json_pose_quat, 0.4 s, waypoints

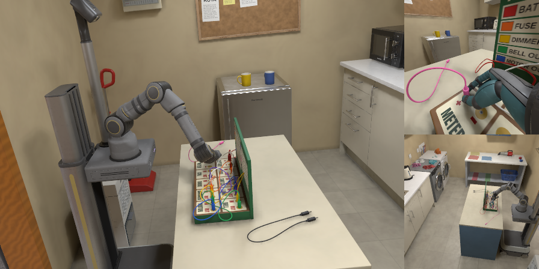R 449 -29 53, -36 63 -69, 88 48 -1, 3, tips 14 29 104, 16 52 106, 6 38 52. Base. Camera 452 -1465 756, -2 93 -37, 100 -2 -9
{"arm": {"position": [0.449, -0.029, 0.053], "rotation": [0.342, -0.469, -0.790, -0.196], "gripper": 0.003, "thumb": [0.014, 0.029, 0.104], "index": [0.016, 0.052, 0.106], "middle": [0.006, 0.038, 0.052]}, "base": [0.000, 0.000, 0.000]}

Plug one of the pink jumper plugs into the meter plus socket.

{"arm": {"position": [0.452, -0.018, 0.114], "rotation": [0.307, -0.429, -0.825, -0.201], "gripper": 0.014, "thumb": [0.013, 0.019, 0.104], "index": [0.015, 0.061, 0.105], "middle": [0.006, 0.037, 0.057]}}
